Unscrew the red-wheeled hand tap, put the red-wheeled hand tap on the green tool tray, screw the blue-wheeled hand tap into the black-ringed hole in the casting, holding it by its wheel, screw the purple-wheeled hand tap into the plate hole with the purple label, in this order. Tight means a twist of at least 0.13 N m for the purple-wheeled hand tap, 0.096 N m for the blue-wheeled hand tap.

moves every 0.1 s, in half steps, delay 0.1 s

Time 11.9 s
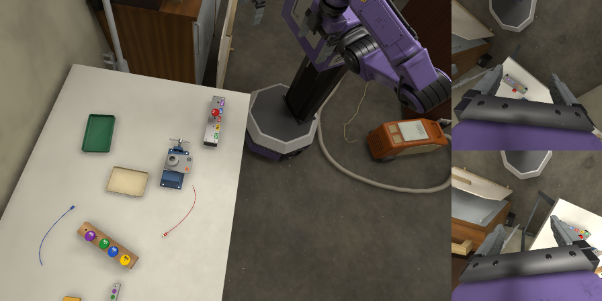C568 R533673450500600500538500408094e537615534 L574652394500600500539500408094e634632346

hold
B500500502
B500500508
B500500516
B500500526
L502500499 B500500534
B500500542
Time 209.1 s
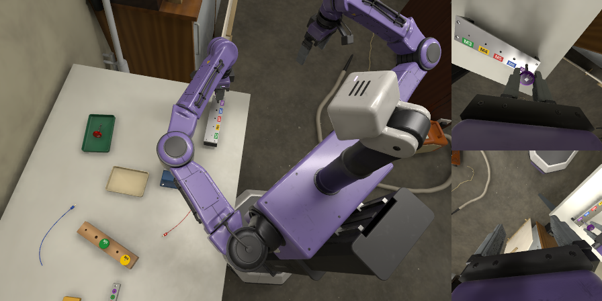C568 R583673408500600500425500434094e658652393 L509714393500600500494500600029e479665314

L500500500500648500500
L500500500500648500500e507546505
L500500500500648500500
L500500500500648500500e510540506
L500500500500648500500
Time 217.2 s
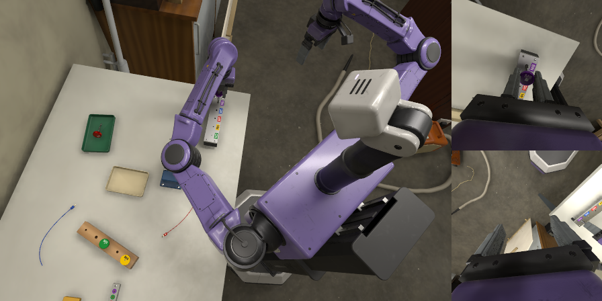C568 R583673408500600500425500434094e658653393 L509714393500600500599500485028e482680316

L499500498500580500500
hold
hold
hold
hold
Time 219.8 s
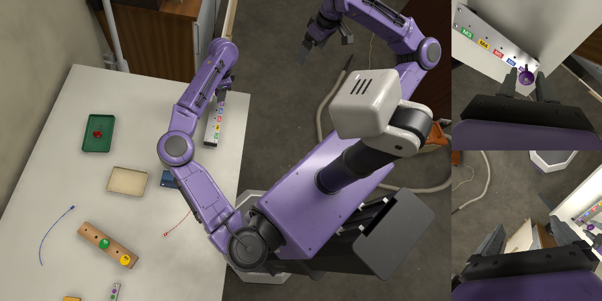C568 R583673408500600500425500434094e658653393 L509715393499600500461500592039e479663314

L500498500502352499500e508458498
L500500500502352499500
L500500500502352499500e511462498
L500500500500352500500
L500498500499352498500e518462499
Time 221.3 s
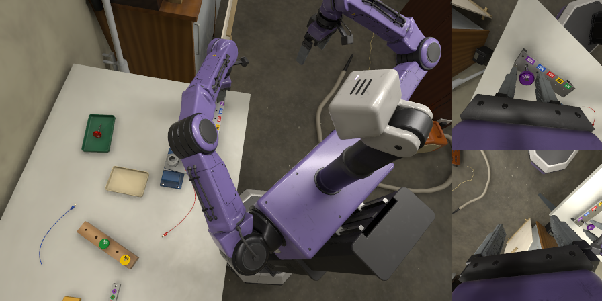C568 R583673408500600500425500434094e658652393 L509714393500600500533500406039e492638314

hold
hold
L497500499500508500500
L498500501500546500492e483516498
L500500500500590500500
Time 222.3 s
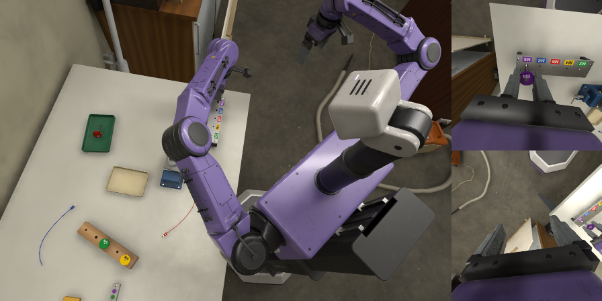C568 R583673408500600500425500434094e658653393 L509714393500600500464500407028e487644313

L498500501500648500500
L498500501500648500500e478544501
L498500501500648500500
L500500500500648500500e483544503
L501500502500648500500
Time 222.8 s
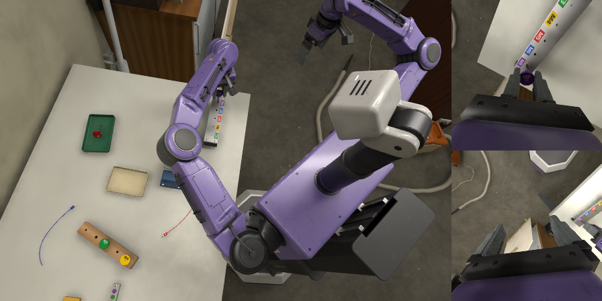C568 R583673408500600500425500434094e658653393 L509714393500600500401500485028e482652313

L501500502500648500500e489548504
L501500502500648500500
L501500502500648500500e492546502
L501500502500650500500
L501500502500650500500e497544502
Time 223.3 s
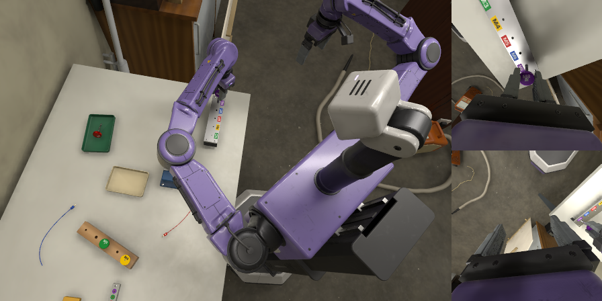C568 R583673408500600500425500434094e658653393 L509715393500600500437500577028e479661314

L501500502500648500500e500544504
L500500500500648500500
Re501502502 L502500499500648500500e503546505
Re501490497 L502500499500650500500
L502500499500648500500
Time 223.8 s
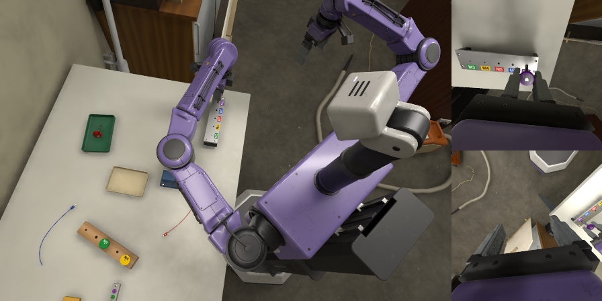C568 R583673408500600500425500434094e658653393 L509715393500600500535500594028e479669315

L502500499500648500500e510544506
L502500499500648500500
L502500499498650501500e515542505
L502500499500648500500
L500500500500648500500e517542506
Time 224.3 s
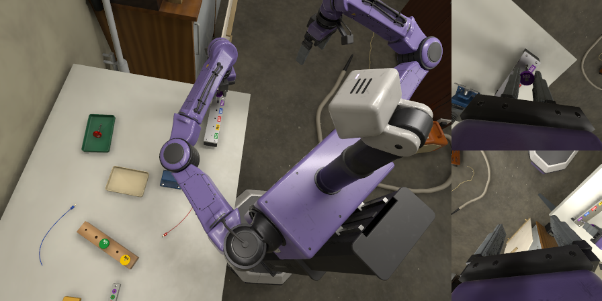C568 R583673408500600500425500434094e658652392 L509715393500600500599500516028e481678316

L500500500500640500500
L499500498500602500500
L499500498500558500500
hold
hold
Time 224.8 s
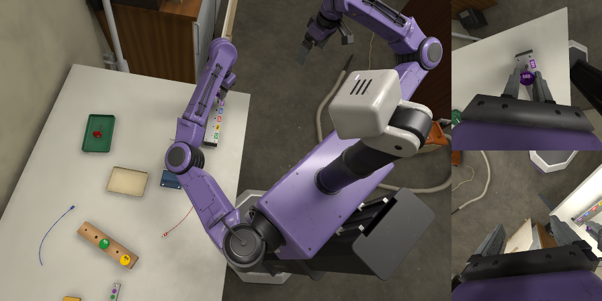C568 R583673408500600500425500434094e658652392 L509715393500600500578500437028e483684316

hold
hold
L499500498500500500511
hold
hold
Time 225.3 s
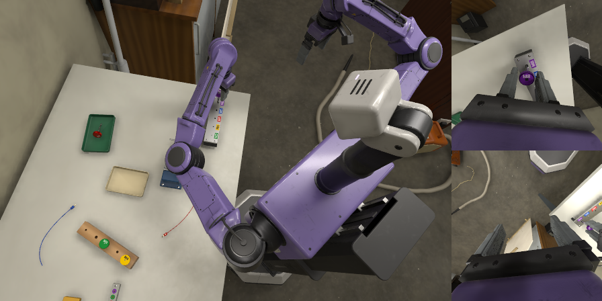C568 R583673408500600500425500434094e658652392 L509715393500600500576500435039e483684316

L500500500
L501500502500474500500
L501500502500430500500e495486499
L500500500500388500500
L499500498500362500500e486468496
L499498498500354500500
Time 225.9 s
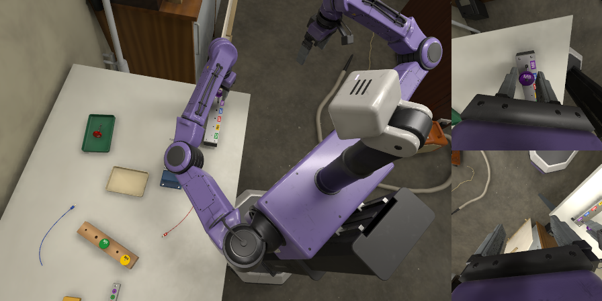C568 R583673408500600500425500434094e658652392 L509715393500600500591500459039e483682316

L500500500500352500500e488462495
L500500500500352500500
L500500500500352500500e493466495
L500498500502352499500
L499498498502352499500e494462497
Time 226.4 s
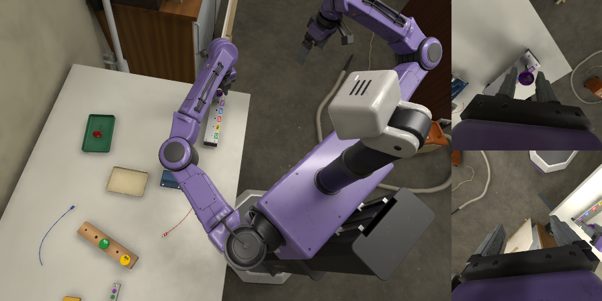C568 R583673408500600500425500434094e658652392 L509715393499600500582501558039e480674315

L500500500500352500500
L500500500500352500500e499464498
L500498500500352500500
L500498500502352499500e500462496
L499500498500350500500
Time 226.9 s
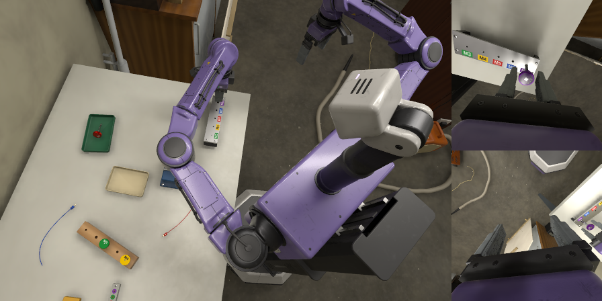C568 R583673408500600500425500434094e658651392 L509715393499600500491500600039e479666315

L499500498500350500500e505462497
L500498500500352500500
L500498500502352499500
L500500500502352499500e510460497
L499500498502352499500
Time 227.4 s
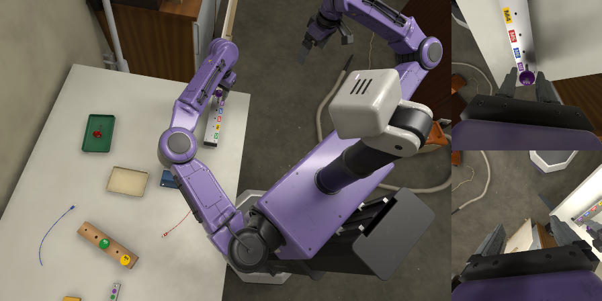C568 R583673408500600500425500434094e658652392 L509715393499600500409499542039e480657314

L499500498499352498500e515464498
L500498500499352498500
L500498500500352500500e521462500
L500498500500352500500
L500500500500352500500
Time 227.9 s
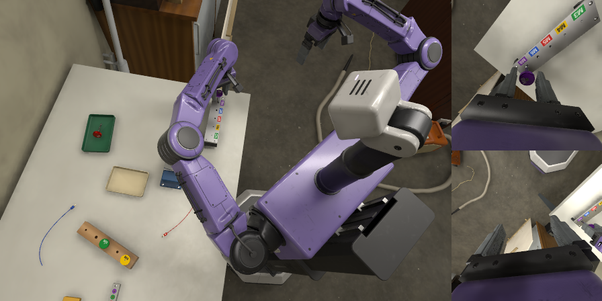C568 R583673408500600500425500434094e658652392 L509715393500600500418500443039e484649314

L498500501500352500500e528460497
L498500501500352500500
L500498500500352500500e530466499
L499498498500376500500
L499498498500420500500
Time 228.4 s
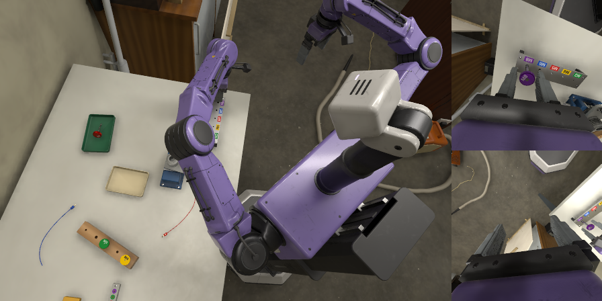C568 R583673408500600500425500434094e658652392 L509715393500600500508500400039e490641314

L499500498500464500483
L500500500
hold
hold
L500500500500526500492
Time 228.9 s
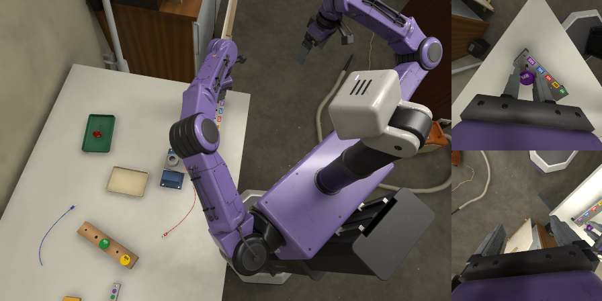C568 R583673408500600500425500434094e658652392 L509715393500600500542500409029e492638314

L500500500500570500500e480518498
L500500500500612500500
L500500500500636500500e465538500
L500500500500644500500
L500500500500648500500e468542500
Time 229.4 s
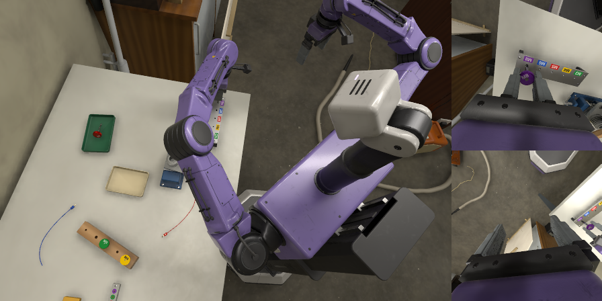C568 R583673408500600500425500434094e658652392 L509715393499600500484500401029e489641313

L500500500499648498500
L500500500499648498500e473546502
L500500500499648498500
L500500500500648500500e479548503
L500500500500648500500
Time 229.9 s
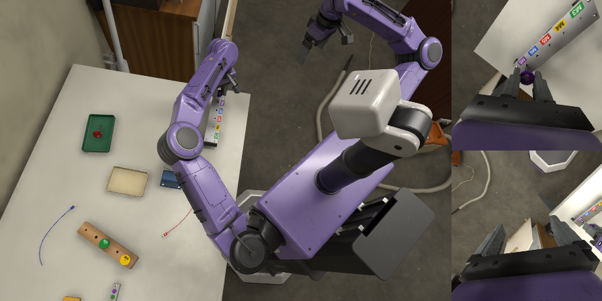C568 R583673408500600500425500434094e658652392 L509715393500600500407500464029e483650314

L500500500500648500500
L500500500500648500500e488544503
L500500500500648500500
L500500500500648500500e491548505
L500500500500648500500
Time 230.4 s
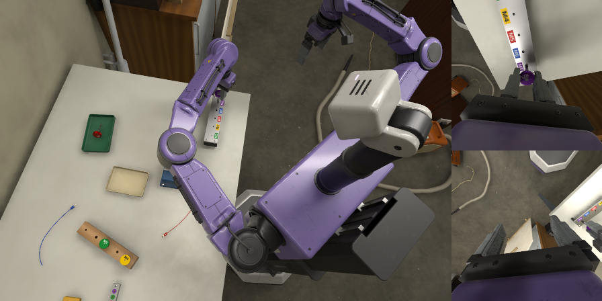C568 R583673408500600500425500434094e658652392 L509715393500600500422500563029e480659314

L500500500500648500500e497548506
L500500500500650500500
L500500500500650500500e500546504
L500500500500650500500
L500500500500648500500e506542506
